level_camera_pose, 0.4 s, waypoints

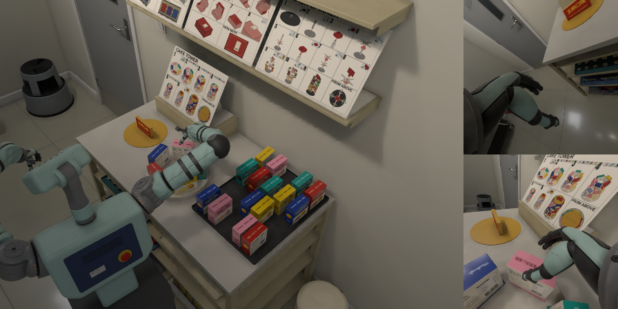R -224 1256 1426, -54 83 11, 21 1 98, 60, tips 13 3 105, 18 76 106, 3 76 106. L -862 1256 1234, -2 100 2, 0 2 -100, 60, tips 12 -3 105, 17 -76 105, 4 -75 105. Base. Camera 1417, 1 69 72, 100 -1 0
R444814606446583511521501598060t500500500i500500500m500500500 L284814559498600502500502400060t500500500i500500500m500500500 B500500500

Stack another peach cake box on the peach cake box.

R466815601457585531560501580061 L284814559498600502500502400061t500501500
